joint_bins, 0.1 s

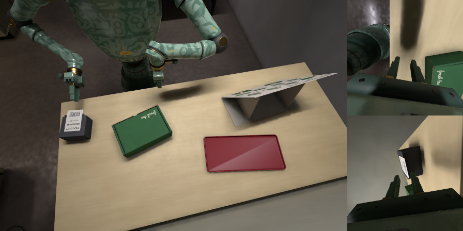R joints -16 56 -44 123 -51 -63 34, 351 -275 97, 97 2 -26, -26 -1 -97, 29. L joints 45 46 -71 136 92 -123 35, 295 166 121, 7 0 -100, 100 3 7, 30. Torso joints 372. Base. Camera 787 195 853, -38 4 -92, 7 100 2

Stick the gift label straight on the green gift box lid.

134 125 128 123 130 133 126 66 128 128 128 128 128 128 128 69 128 128 128 128
